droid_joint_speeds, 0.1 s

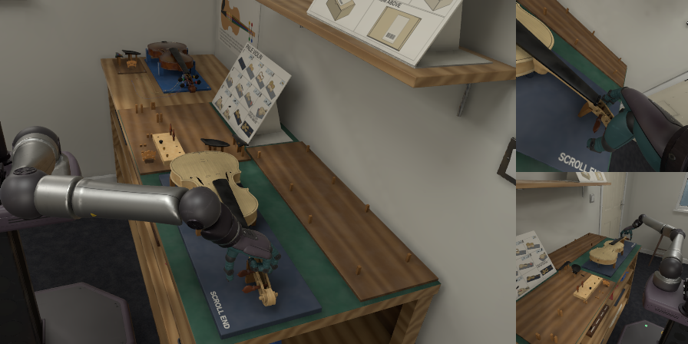R joints 90 77 89 57 -57 64 -38, 473 -512 82, 2 0 -100, 100 2 2, 73, tips 15 3 125, 24 90 126, 6 91 126, -10 40 66, -21 39 60. Torso joints 577. Base. Camera 169 -1175 775, 36 78 -52, 92 -37 8

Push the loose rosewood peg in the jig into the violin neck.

[-0.04, 0.00, -0.01, -0.04, 0.00, 0.00, 0.00, 0.33, 0.000, 0.028, 0.003, 0.000, 0.000, 0.000, 0.000, 0.000, 0.000, 0.000, 0.000, 0.000, 0.000, 0.000, 0.000, 0.000, 0.000, 0.000, 0.00]
